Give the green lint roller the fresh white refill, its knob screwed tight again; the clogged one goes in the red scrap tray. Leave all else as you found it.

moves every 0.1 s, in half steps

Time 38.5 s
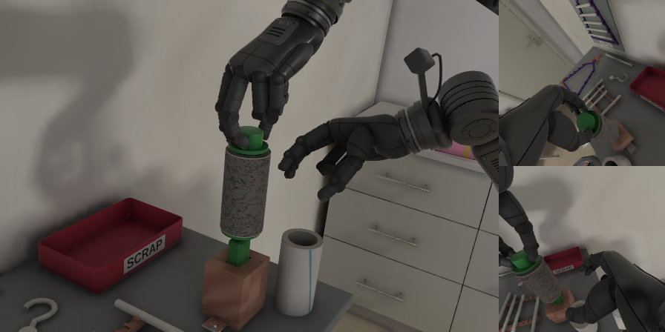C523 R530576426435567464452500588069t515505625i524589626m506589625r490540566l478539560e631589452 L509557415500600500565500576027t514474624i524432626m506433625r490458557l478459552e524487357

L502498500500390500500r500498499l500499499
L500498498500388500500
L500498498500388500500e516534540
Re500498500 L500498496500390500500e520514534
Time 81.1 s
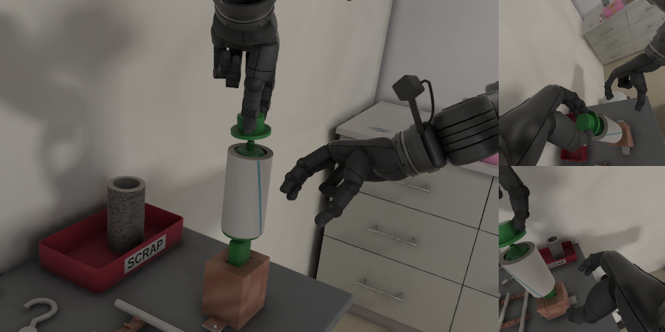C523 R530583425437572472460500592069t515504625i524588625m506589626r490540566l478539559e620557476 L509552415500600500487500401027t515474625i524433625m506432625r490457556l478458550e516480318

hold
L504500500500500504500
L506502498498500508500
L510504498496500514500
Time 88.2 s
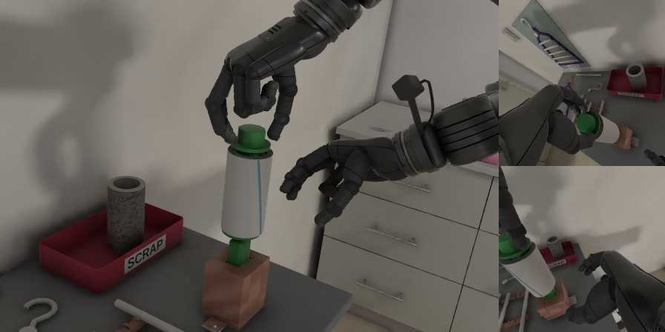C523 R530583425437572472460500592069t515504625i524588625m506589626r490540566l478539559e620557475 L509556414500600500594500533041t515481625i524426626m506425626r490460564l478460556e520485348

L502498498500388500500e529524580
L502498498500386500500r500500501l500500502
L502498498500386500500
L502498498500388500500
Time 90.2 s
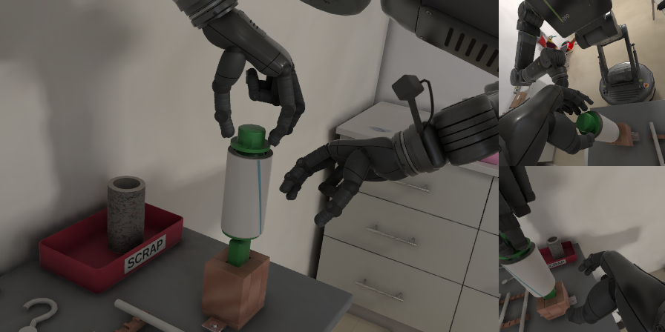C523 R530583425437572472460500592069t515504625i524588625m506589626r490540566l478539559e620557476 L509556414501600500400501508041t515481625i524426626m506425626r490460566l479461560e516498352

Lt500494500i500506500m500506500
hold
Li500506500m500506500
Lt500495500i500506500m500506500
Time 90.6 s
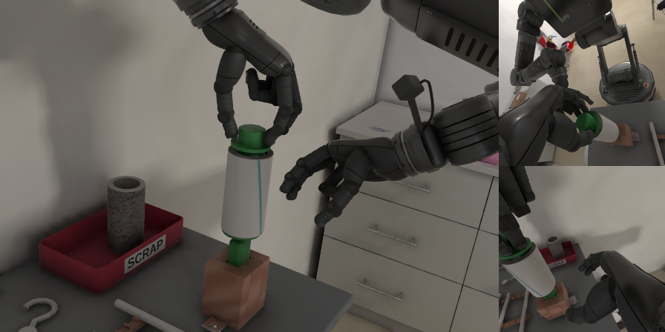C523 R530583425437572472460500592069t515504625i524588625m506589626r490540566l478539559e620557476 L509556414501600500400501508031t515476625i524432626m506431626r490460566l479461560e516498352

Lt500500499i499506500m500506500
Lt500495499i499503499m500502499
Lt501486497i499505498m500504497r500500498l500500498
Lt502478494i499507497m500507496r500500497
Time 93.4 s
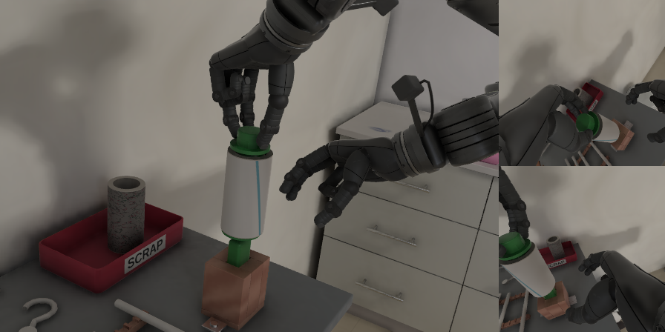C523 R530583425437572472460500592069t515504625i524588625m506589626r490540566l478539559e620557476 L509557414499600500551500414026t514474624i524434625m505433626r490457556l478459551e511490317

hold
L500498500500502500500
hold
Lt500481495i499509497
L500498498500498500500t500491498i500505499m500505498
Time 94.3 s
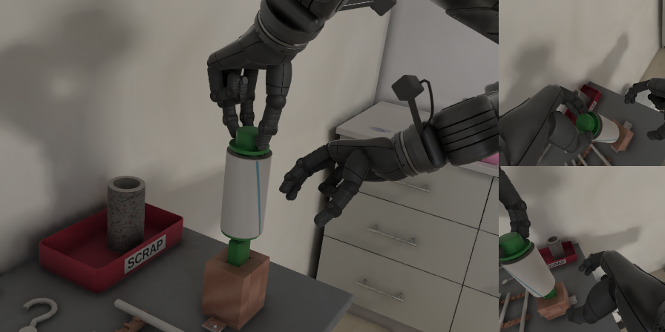C523 R530583424437572472460500592069t515504625i524588625m506589626r490540566l478539559e620557476 L509557414500600500556500417030t514477624i524432625m505431626r490457556l478459551e511490317

L502500500500412500500t500503500i500496500m500497500e519464568
L502498500500398500500t501505500i500493500m500495500r500501504l500501503
L502496502500392500500t501503500i500495500
L504498500498390500500m501497499r500503504l501503504e533482604
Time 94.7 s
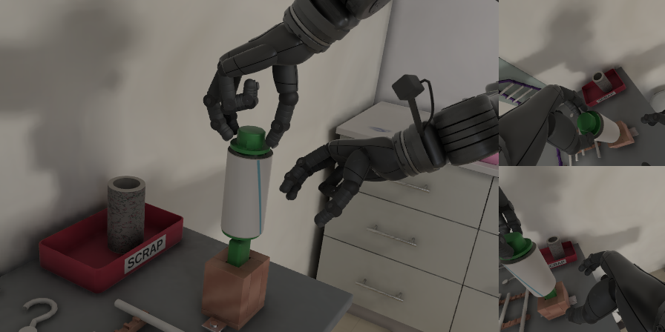C523 R530583425437572472460500592069t515504625i524588625m506589626r490540566l478539559e620557475 L509557414500600500595500468040t515481624i524426625m505426626r490458559l478460554e515484332

L502498500498392500500r500501505l501501505
L502498500498392500500r500501505
L502498500500394500500r500499503
L504498498500392500500r500500502l500500502
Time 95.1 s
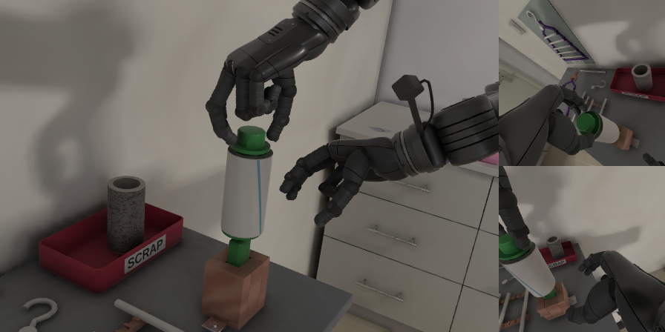C523 R530583425437572472460500592069t515504625i524588625m506589626r490540566l478539559e620557475 L509557414500600500591500541041t515481624i524426625m506425625r490460565l479461558e522484351

L502498498500394500500e525526570
L502498498500394500500
L500498498500394500500
L500500498500392500500
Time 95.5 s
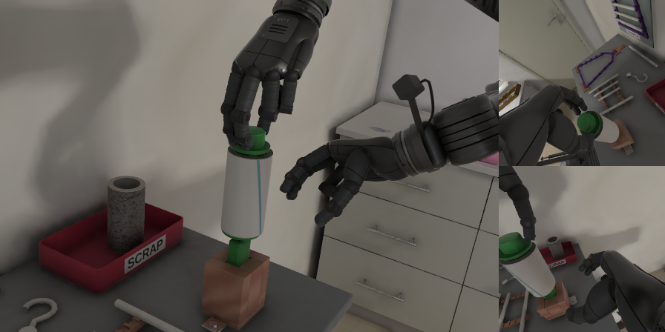C523 R530583425437572472460500592069t515504625i524588625m506589626r490540566l478539559e620557475 L509557414500600500539500592041t515481624i524426625m506425625r490460566l479461560e526491363

L500500498500394500500e512536536
Re500502500 L500498496500394500500e518520534
Re500500500 L500496498500394500500e516512524
L502496498500394500500
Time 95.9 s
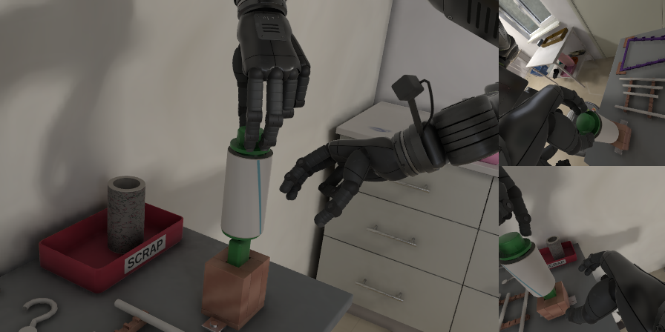C523 R530583425437572472460500592069t515504625i524588625m506589626r490540566l478539559e620557475 L509557414500600500467500594041t515481624i524426625m506425625r490460566l479461560e529495369

L502498498502394500500e472528478
L500500496502394500500
L498498496500392500500e451516434
L500498496500402500500
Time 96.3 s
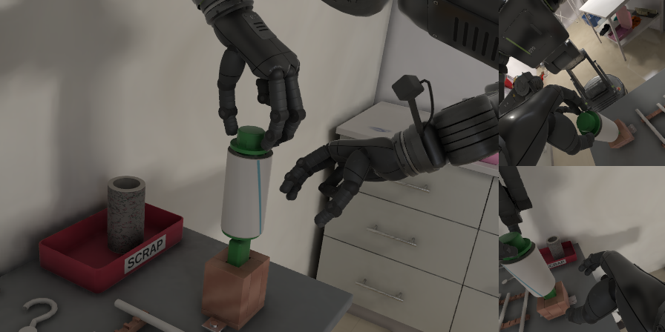C523 R530584425437572472460500592069t515504625i524588625m506589626r490540566l478539559e620557475 L509557415500600500412500547041t515481624i524426625m506425625r490460566l479461560e522499362

L502496496500416500500
L504496498502442500500
L504496498502472498500
hold
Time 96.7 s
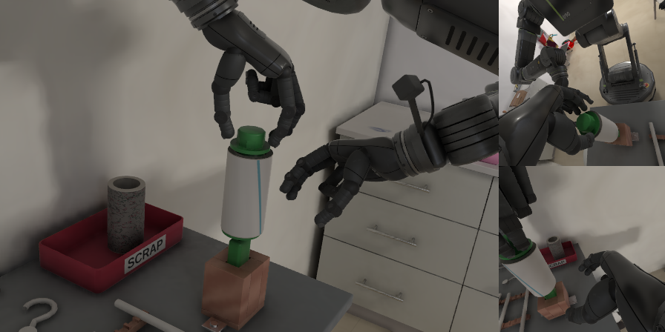C523 R530583424437572472460500592069t515504625i524588625m506589626r490540566l478539559e620557475 L509557414500600500400500506041t515481624i524426625m506425625r490460566l479461560e516498351

L502500500500500500500
hold
L502498498
hold
hold
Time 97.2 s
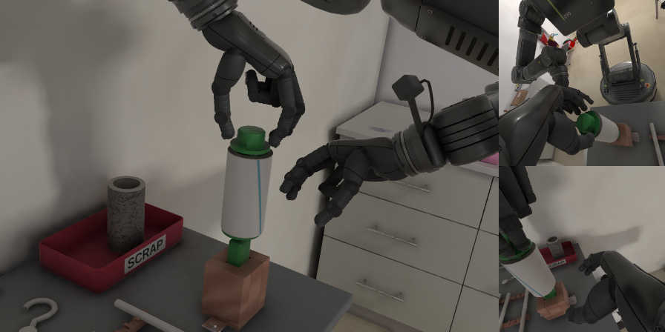C523 R530583425437572472460500592069t515504625i524588625m506589626r490540566l478539559e620557475 L509557414500600500400500506041t515481624i524426625m506425625r490460566l479461560e516498351

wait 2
Lt500497500i500504500m500503500
Lt500495500i500505500m500505500
Li500505500
Lt500496500i500505500m500505500
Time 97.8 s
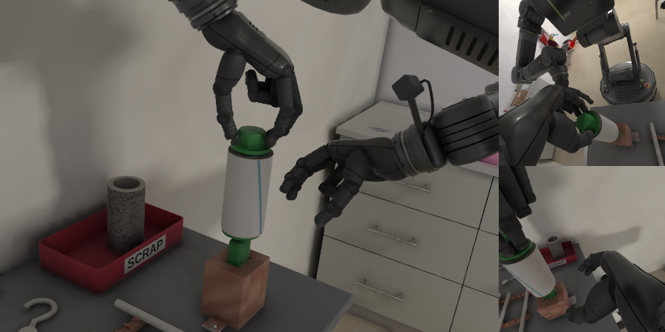C523 R530583425437572472460500592069t515504625i524588625m506589626r490540566l478539559e620557475 L509557414500600500400500506031t515477624i524431625m506430625r490460566l479461560e516498351

Lt500497500i500505500m500504500
L502496498t500501500i500503500m500505500
Lt500496499m500501499
Lt501488497i499505498m500504498r500500498l500500498
L500498498t502480495i499508497m500506497r500500497l501500497
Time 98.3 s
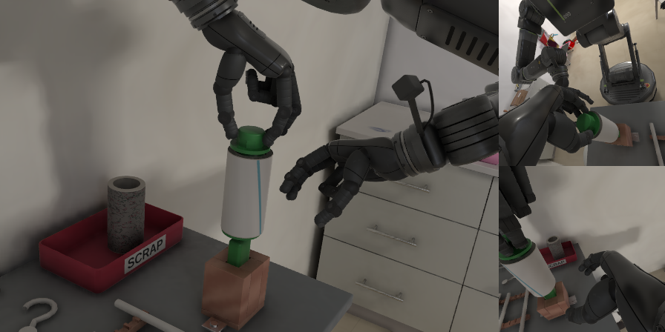C523 R530583425437572472460500592069t515504625i524588625m506589626r490540566l478539559e620557475 L509557414500600500400500506028t515475624i524433625m506432625r490460565l479461559e516498351

Lt502480495i498509497m499508497
L502498498500504500500i498510497m499509497r500500497l501499497
L502498498500524500500r500500497
L502498498500550500500l500500498
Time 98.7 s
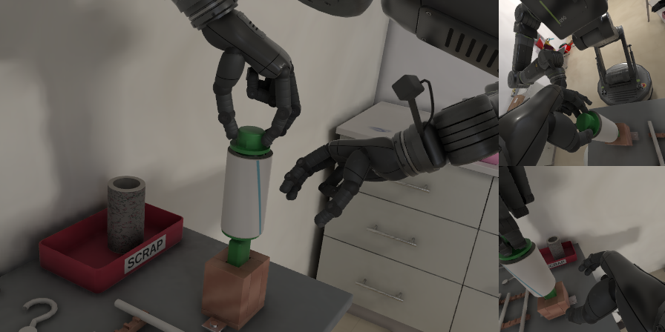C523 R530583424437572472460500592069t515504625i524588625m506589626r490540566l478539559e620557475 L509557414501600500401501517026t515474624i523433625m506433625r490460561l479460555e516498353

L502498500500578500500r500500497l500500498
L502498500500594502500
Re500500500 L504498500500602502500r500499497l500499498e551488568
L504498498500604500500e557468555
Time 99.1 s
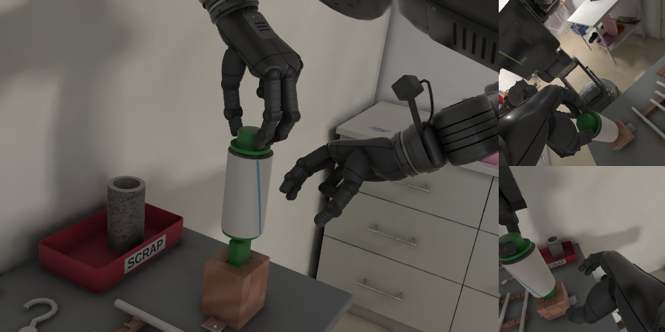C523 R530583425437572472460500592069t515504625i524588625m506589626r490540566l478539559e620557475 L509557414500600500431500573026t516474624i523433625m505433625r491459558l479460553e523500365

L502498498500604500500
L502498498498606500500t499481495r499499499l500499498e514484504
L500498498500608500500
L500498498500608500500
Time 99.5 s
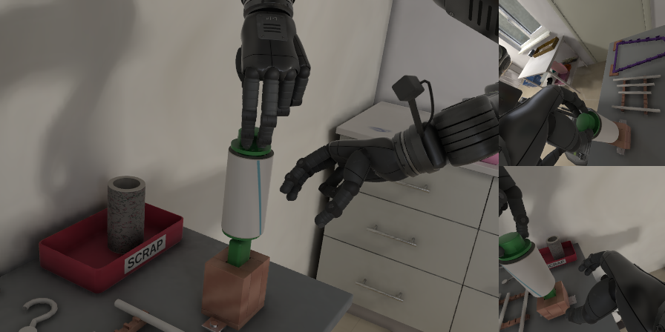C523 R530584425437572472460500592069t515504625i524588625m506589626r490540566l478539559e620557475 L509557414501600500498500600026t516474624i523433625m505433625r490458557l478459551e528494368

L500498498500608502500r500499499
L502498498500608500500e486468460
L502498496500608500500
L502498496500606500500
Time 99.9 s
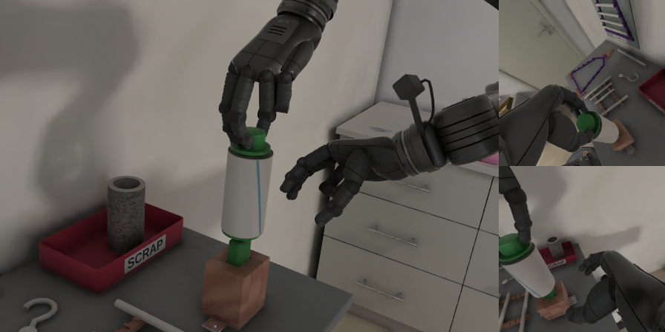C523 R530583425437572472460500592069t515504625i524588625m506589626r490540566l478539559e620557475 L509557414500600499567501574026t515474624i523433625m505433625r490458556l478458551e526487360

L502498498500608500500
L502498498500606500500
L502498498500608500500
L502498496500608500500e471490410
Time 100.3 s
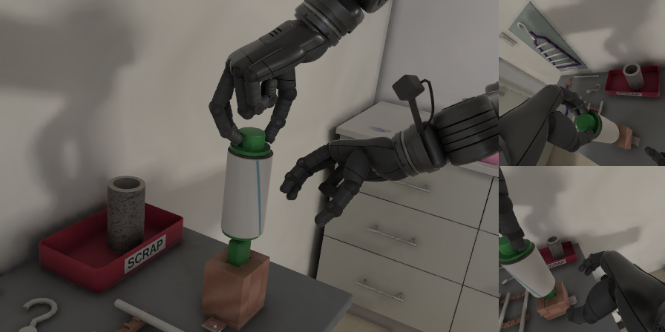C523 R530583425437572472460500591069t515504625i524588625m506589626r490540566l478539559e620557475 L509557414499600499600501509026t515474624i523433625m505433625r490458556l478458551e521482346

L500498496500608500500
L500498496500606498500t499482495i499510498
L500498498500606498500
L500500498502604500500e473532410
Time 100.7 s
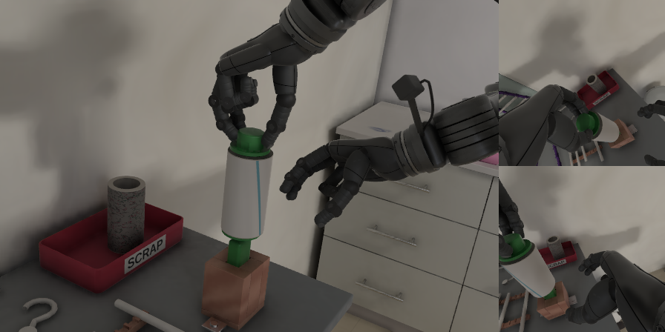C523 R530583425437572472460500591069t515504625i524588625m506589626r490540566l478539559e620557476 L509557414500600499580500439026t515474624i524434625m505433625r490458556l478458551e515484327

L500500498502594500500
L500498498500576500500
L498498500500544500500
hold
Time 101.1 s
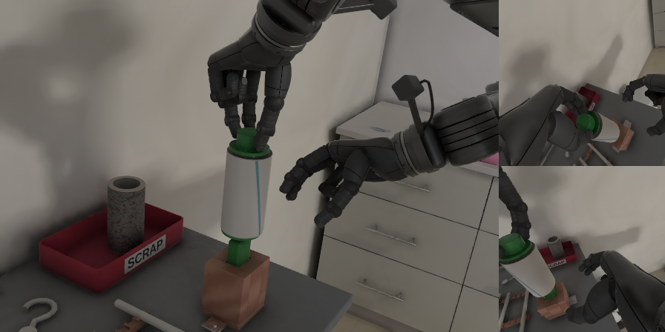C523 R530583424437572472460500592069t515504625i524588625m506589626r490540566l478539559e620557475 L509557414499600500545501411026t514474624i524434625m505433625r490458556l478458551e511490316

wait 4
L502500500
hold
hold
hold
Lt500491498i499505499m500504499
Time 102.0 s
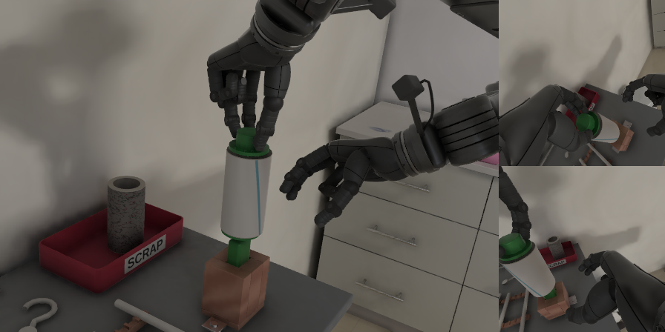C523 R530583425437572472460500592069t515504625i524588625m506589626r490540566l478539559e620557475 L509557414499600500546501411026t514474624i524434625m505433625r490458556l478458551e511490316

L502500498500494500500t501500500i500501500m500501500
L502500498500474500500t500501500i500499500m500499500
L502500500500452500500t500501500i500498500m500498500
L502500500500422500500t500501500i500497500m500497500e519466560
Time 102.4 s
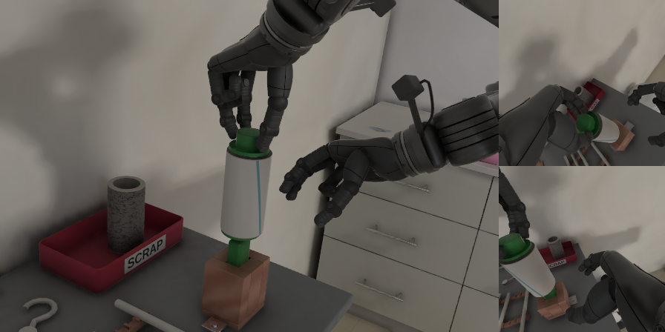C523 R530583424437572472460500592069t515504625i524588625m506589626r490540566l478539559e620557475 L509557414500600500564500424031t514477624i524432626m505431625r490458556l478458551e512488319

L502500500500398498500t500502500i500497500m500497500
L502496500500384500500t501505500i500493500m500496500r500500503l500501503
L502496502500380500500t501504500i500495500r500501504
L502496502498382502500t501502500m501498500r500503504l501502506e539486612
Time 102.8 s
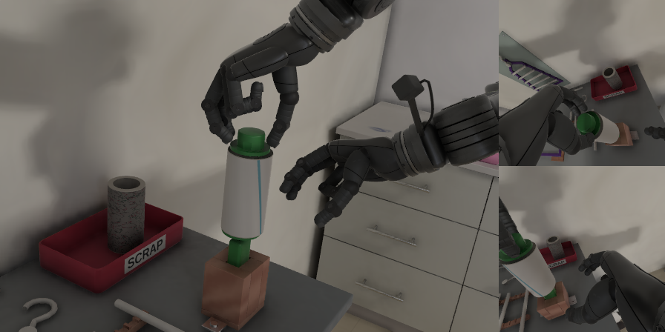C523 R530583425437572472460500592069t515504625i524588625m506589626r490540566l478539559e620557475 L509558414500600501600500492040t515481624i524425626m505427625r490458559l478460553e517482336

L502498500498382500500m501499500r500501505l500501504
L504496498498382500500l500500502
L504498498500382500500r500500504l500500502
L502498498500382500500r500500502
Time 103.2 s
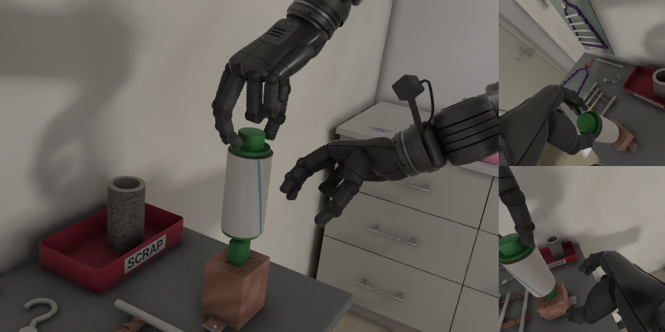C523 R530583425437572472460500592069t515504625i524588625m506589626r490540566l478539559e620557475 L509557414500600500574500567040t515481624i524425626m506426625r490460564l478460557e524485355

L500498498500382500500r500500502
L502498498500382500500l501500502e517544556
L502498498500382500500r500500501
L500498498500384500500e512538538
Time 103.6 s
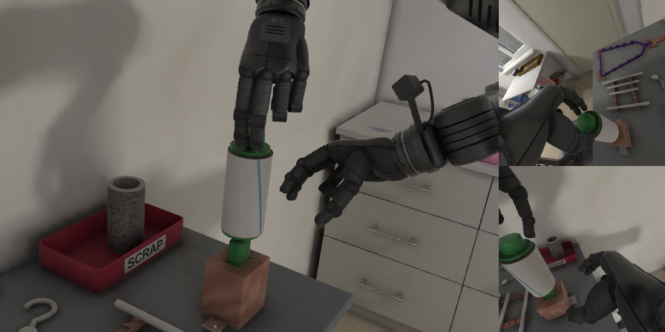C523 R530583425437572472460500592069t515504625i524588625m506589626r490540566l478539559e620557475 L509557414500600500501500600040t515481624i524425626m506426625r490459566l479461559e527493366

Re500496502 L500500496500384500500e512526528
L500498498502384500500
L502494498502382500500
L500500496500382500500e458528458
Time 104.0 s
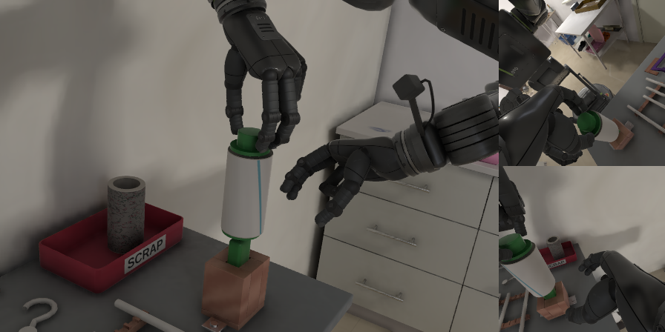C523 R530583425437572472460500592069t515504625i524588625m506589626r490540566l478539559e620556476 L509557415500600500429500570040t515481624i524425626m506426625r490459566l479461560e526498368

L500500496500384500500e447516432
L500498496502400500500
L502496496502422498500
L504496498502454498500
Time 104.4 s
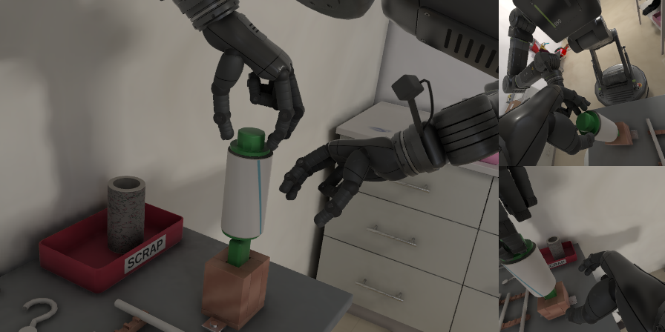C523 R530583425437572472460500592069t515504625i524588625m506589626r490540566l478539559e620556476 L509557414501600500401501513040t515481624i524425626m506426625r490459566l479461560e517499355

L502498500500482500500
L502498500
hold
hold
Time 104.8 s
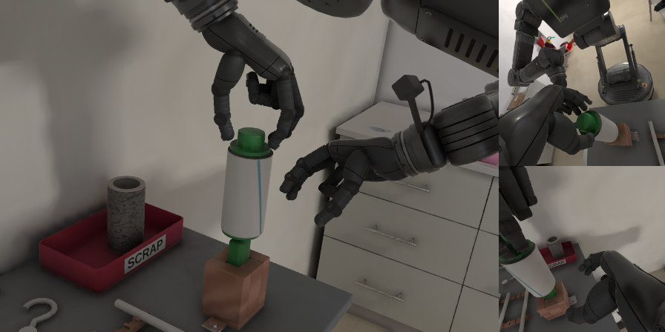C523 R530583425437572472460500592069t515504625i524588625m506589626r490540566l478539559e620556476 L509558414500600500401500510040t515481624i524425626m506426625r490459566l479461560e516498353

L502496498502500500500t500495500i500506500m500505500
hold
Li500506500m500505500
Lt500496500i500506500m500505500
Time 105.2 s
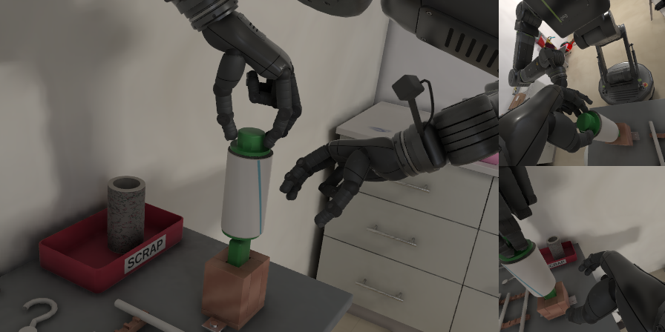C523 R530583425437572472460500592069t515504625i524588625m506589626r490540566l478539559e620556476 L509557414500600500400500510030t515477624i524432626m506431625r490459566l479461560e516498352

Lt500499500i500506500m500505500
Li500502500m500501500
Lt501488497i499505498m500504498r500500499l500500499
Lt502477493i498509496m499508496r500500497l500500497
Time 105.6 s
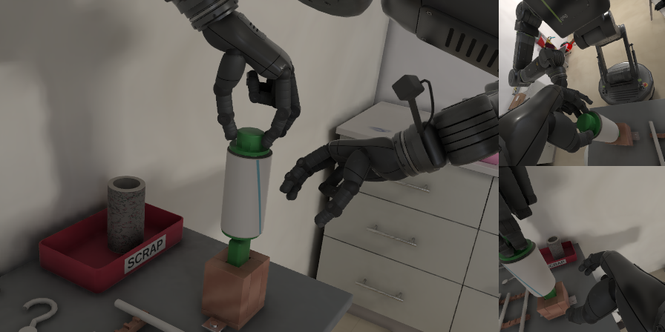C523 R530583425437572472460500592069t515504625i524588625m506589626r490540566l478539559e620556476 L509557414500600500400500510028t515476624i524434626m506433625r490459565l479461559e516498352

Lt503471490i498513495m499512494
Lt503473491i498514496m499512495r500500497l501500497
L502502498500502500500t503473491i498515496m500513495r500500497l501499498
L502510498500506500500l501499498
L502518498500516500500r500500497l500500498
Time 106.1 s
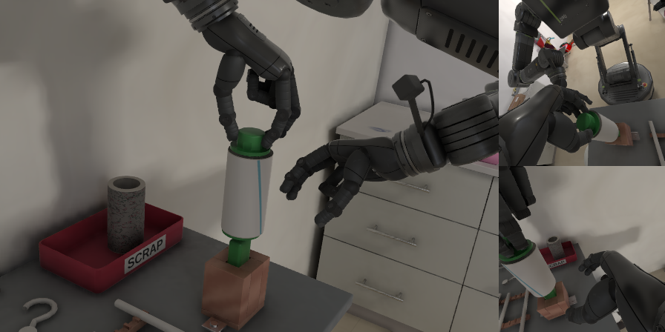C523 R530583425437572472460500592069t515504625i524588625m506589626r490540566l478539559e620556476 L509558414501600501401501512026t515474624i524434625m506433625r490460561l479460555e516499353

L500524498500526500500
L500526500498546500500r500499497l500500498
L500524500498566500500
L500524500498586502500
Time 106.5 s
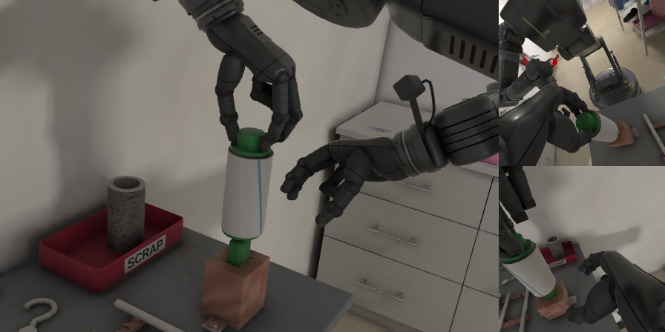C523 R531583424437572472460500592069t515504625i524588625m506589626r490540566l478539559e620556476 L509558414501600501408500540026t515474624i524434625m506434624r490459558l479460553e520501360

L500524498498600502500r499499498l500499498
L500524498498610500500e536496548
L500524498498612500500e526486532
L500524500498612500500e514482506
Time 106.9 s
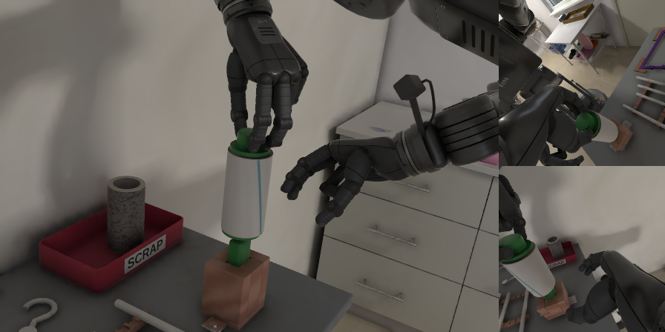C523 R531583425437572472460500592069t515504625i524588625m506589626r490540566l478539559e620556475 L509558414500600500456500590026t515474624i524434625m506434624r490458556l478459551e526499368

L500524500500612500500e504474492
L500524500500612498500
L500524498498614498500
L500524498498606498500
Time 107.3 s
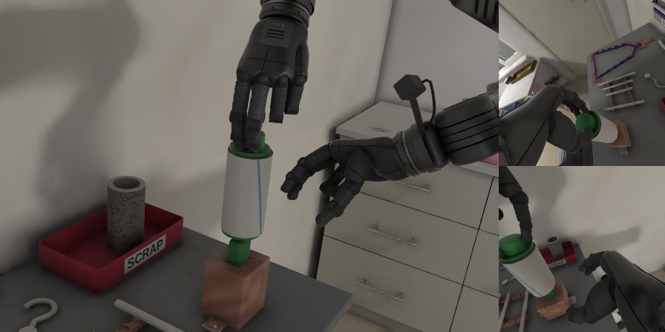C523 R531583425437572472460500592069t515504625i524588625m506589626r490540566l478539559e620556476 L509558414499600500530500595026t515475624i524434625m506434624r490458556l478459551e527491365

L502524498498592498500
L502522500498572498500
L502522500500554498500
L500522500500544498500
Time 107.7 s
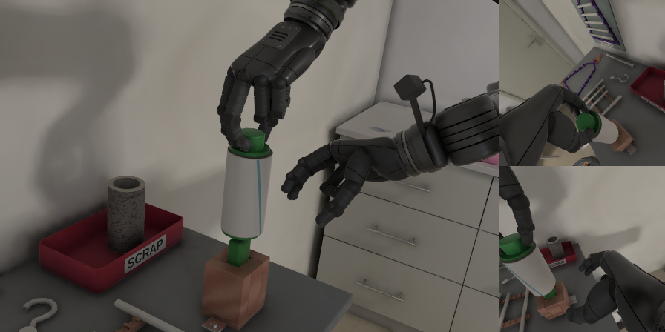C523 R531583424437572472460500592069t515504625i524588625m506589626r490540566l478539559e620556476 L509558414499600500573501568026t518474624i524434625m506434624r490458556l478459551e525486358

L500522498498538498500
L500522498498536498500
L502524498498538498500
L500524500498538498500e480512474
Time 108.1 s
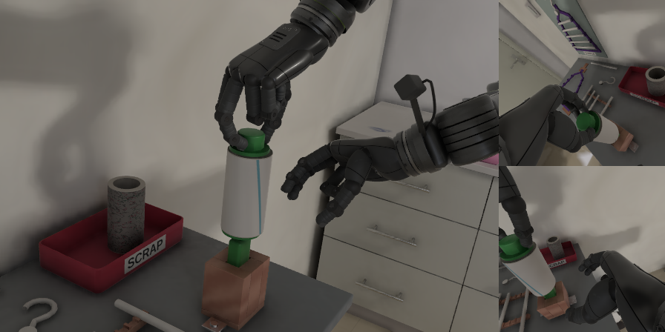C523 R531583424437572472460500592069t515504625i524588625m506589626r490540566l478539559e620556476 L509558414499600500588501548025t520474624i524434625m506435624r490458556l478459551e523484353

L500524500498538498500e476518472
L500524500498532498500
L502524500498524498500
L502524500498518498500
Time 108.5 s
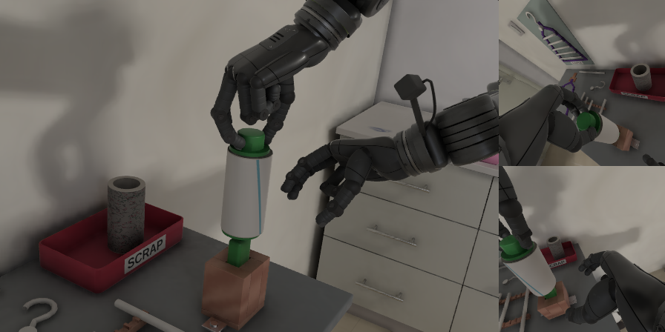C523 R531583424437572472460499592069t515504625i524588625m506589626r490540566l478539559e620556476 L509558414499600500596501530025t522474624i524433625m506436624r490458556l478459551e520485348

L502524502498516498500
L500522502498516498500
L500522502498516498500
L502522502498516498500
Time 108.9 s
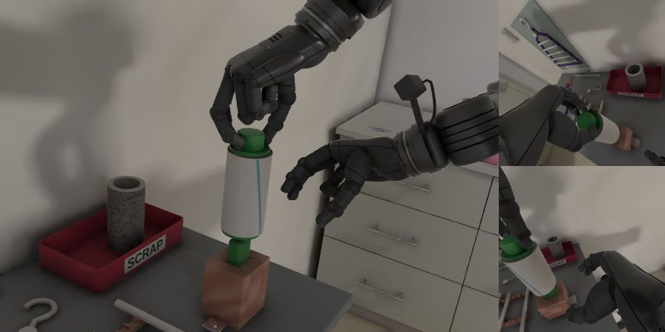C523 R531583424437572472460499592069t515504625i524588625m506589626r490540566l478539559e620556476 L509558414499600500598501521024t525474623i523433625m505437623r490458556l478459551e520485346

L502524502498514498500
L502522502498514498500
L502522504498516498500
L502522504498516498500
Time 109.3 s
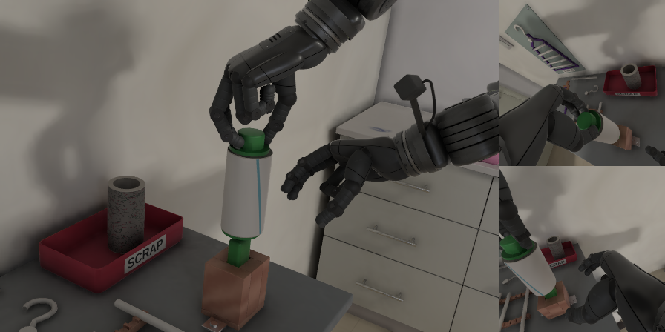C523 R531583424437572472460499592069t515504625i524588625m506589626r490540566l478539559e620556476 L509558414499600501599501514024t526474623i523433625m505437623r490458556l478459551e519484344

L498500502500500500500
hold
hold
hold
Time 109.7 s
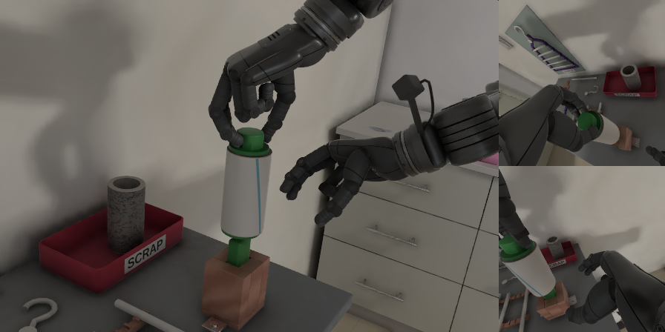C523 R530583425437572472460500592069t515504625i524588625m506589626r490540566l478539559e620556476 L509558414499600501599501514024t526474624i523433625m506437623r490458556l478459551e519484344

hold
Lt496475492i499514496m500508497r500499500l500499500
L502502500t496488497i499507498m500504498
L504500500t499500500i500499500m500499500r500501500l500501500
L504498500t499501500r500501500l500501500
L506492500t499502500i500499500m500498500
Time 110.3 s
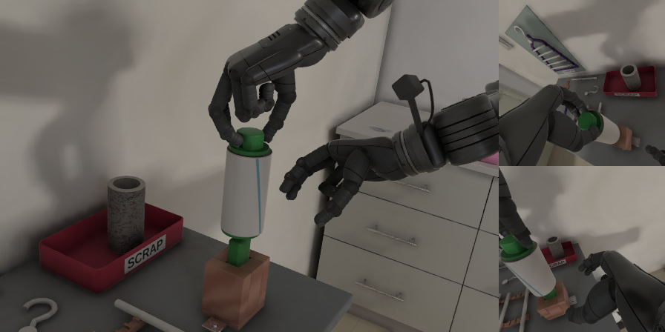C523 R530583425437572472460500592069t515504625i524588625m506589626r490540566l478539559e620556476 L509558414499600500599501514027t527475624i523431626m505436624r490459556l478459551e519484344

L506480500t499502500i500499500m500498500
L504468498t499503500i500497500m500497500
L504452494504500502500t495508501i500491500m500489501r500500503l501501502
L508444488508500506500t492507501m501489501r500501504l501501505
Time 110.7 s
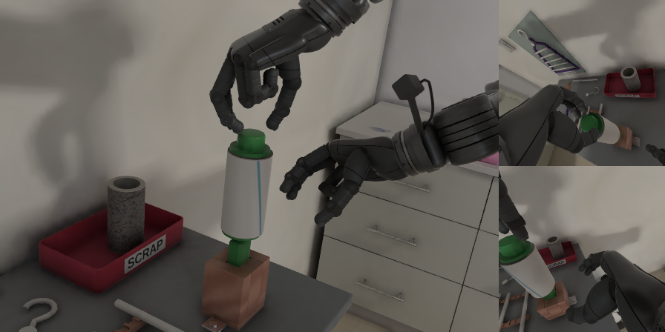C523 R530583425437572472460500592069t515504625i524588625m506589626r490540566l478539559e620556476 L509552414498600501599502514035t525479624i523427626m505431624r490459557l478459551e520481343

L522442472514500512500t492505501m501491501r500501507l501501504
L538446454520500518500t494502500i501498500
L547456442524500520500r500500504l500500502
L547468442522500518500r500500502
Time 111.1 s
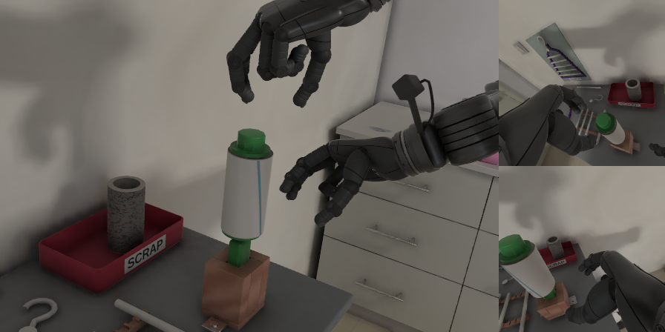C523 R530583425437572472460500591069t515504625i524588625m506589626r490540566l478539559e620556476 L515542407488598514598510514047t516484624i524422626m506422625r490460564l478460556e522474332

L538480454518500514500t499501500r500500502l500500502
L526488470512500510500r500500502e510484478
Lt499500500l500500502
L506498496
